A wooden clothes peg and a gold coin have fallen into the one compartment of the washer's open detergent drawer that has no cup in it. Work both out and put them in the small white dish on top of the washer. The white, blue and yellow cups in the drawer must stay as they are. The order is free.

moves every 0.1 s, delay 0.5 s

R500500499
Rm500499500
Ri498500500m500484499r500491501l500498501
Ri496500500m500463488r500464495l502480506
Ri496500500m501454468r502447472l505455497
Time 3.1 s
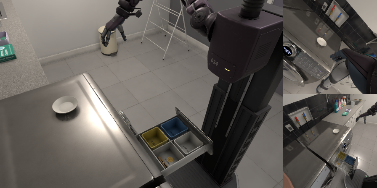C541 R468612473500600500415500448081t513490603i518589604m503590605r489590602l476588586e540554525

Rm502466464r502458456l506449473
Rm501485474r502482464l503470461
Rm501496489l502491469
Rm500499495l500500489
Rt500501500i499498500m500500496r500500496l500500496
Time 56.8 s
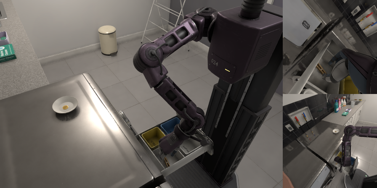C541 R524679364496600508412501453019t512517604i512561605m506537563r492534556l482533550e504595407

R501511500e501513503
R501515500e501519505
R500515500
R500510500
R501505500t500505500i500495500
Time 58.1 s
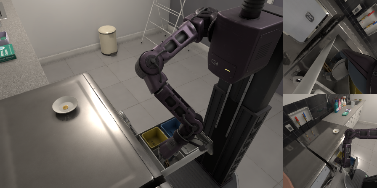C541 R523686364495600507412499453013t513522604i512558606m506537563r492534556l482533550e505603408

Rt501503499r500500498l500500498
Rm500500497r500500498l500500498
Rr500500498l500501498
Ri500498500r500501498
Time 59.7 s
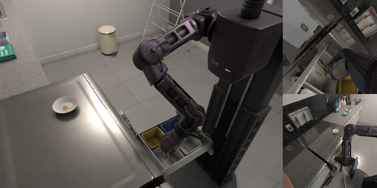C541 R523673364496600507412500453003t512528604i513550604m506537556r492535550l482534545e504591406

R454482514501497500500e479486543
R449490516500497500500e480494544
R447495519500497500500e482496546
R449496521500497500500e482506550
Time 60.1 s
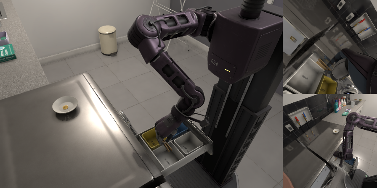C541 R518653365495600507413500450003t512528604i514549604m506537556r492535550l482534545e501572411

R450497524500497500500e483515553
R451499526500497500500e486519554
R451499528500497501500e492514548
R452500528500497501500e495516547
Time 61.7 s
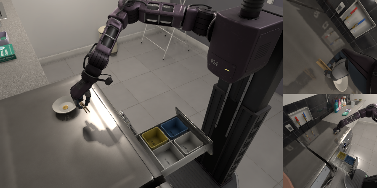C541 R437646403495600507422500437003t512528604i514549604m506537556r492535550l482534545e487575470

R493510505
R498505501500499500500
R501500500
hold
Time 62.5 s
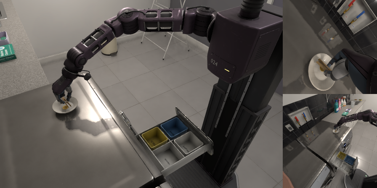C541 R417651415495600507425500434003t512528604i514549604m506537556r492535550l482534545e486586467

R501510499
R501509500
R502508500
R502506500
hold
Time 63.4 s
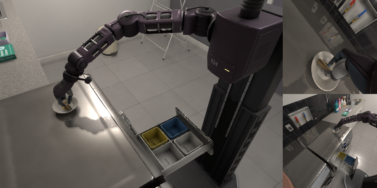C541 R417656415495600507425500434003t512528604i514549604m506537556r492535550l482534545e486589466

Rt500498500i500502500
Rt500496500i500504500
hold
hold
R501500499i500503501
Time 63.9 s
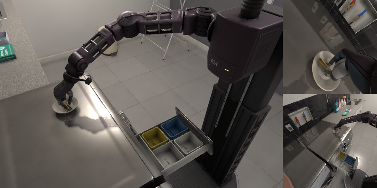C541 R417657415494600507425500434003t513528604i514549604m506537556r492535550l482534545e486589466

Ri500503501
R501497499i500503501
R502491499i499504501
R502481499t500489500i499515500m500500503r500500502l500500501
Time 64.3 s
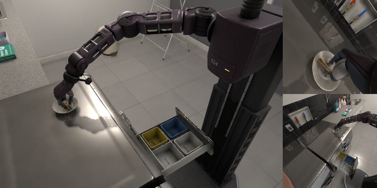C541 R417657415494600507425500434007t512524604i514551604m506537556r492535550l482534545e486589466

R502470500500500501500t500480500i499520500m500500504r500499504l500499503
R507461502499500502500m500500505l500499503
R515455504497500503500t500489500i500509500r500500503l500499503e506470527
R522456506496500505500m500500502r500500502e510471535
R526461507495499506500e513478538
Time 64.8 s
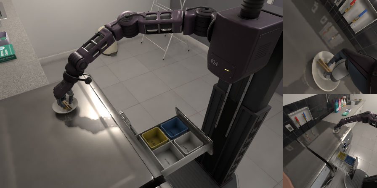C541 R417656415495600507425500434010t512524604i514554605m506537556r492535550l482534545e486588466

R525469506495499505500m500500501l500500501e513485533
R520478505496499504500
R513486502497500502500
R507494500499500501500
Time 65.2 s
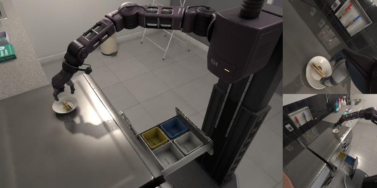C541 R419642416492600505425497434038t512505604i513574605m506537561r492534554l482533548e487580473

hold
hold
hold
hold
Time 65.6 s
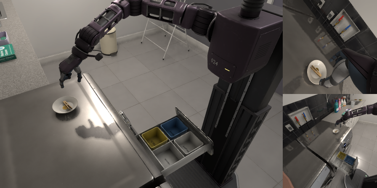C541 R428629418484599498426487434041t512503604i513575605m506537562r492534555l482533550e492573486

hold
hold
hold
hold
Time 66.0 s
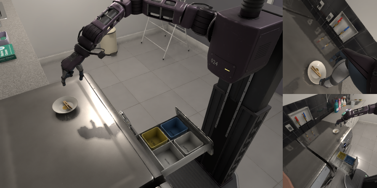C541 R429627418483599497426486434041t512503604i513575605m506537562r492534555l482533550e493572488

hold
hold
hold
hold
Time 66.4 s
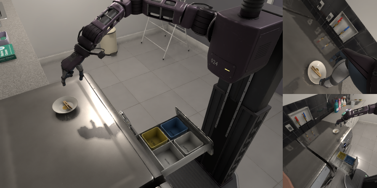C541 R429627419484599497426486434041t512503604i513575605m506537562r492534555l482533550e492572488

hold
hold
hold
hold
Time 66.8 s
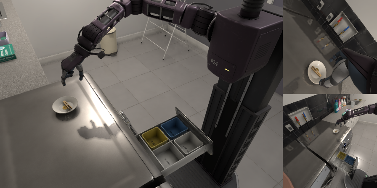C541 R429627418484599497426486434041t512503604i513575605m506537562r492534555l482533550e492572488

done
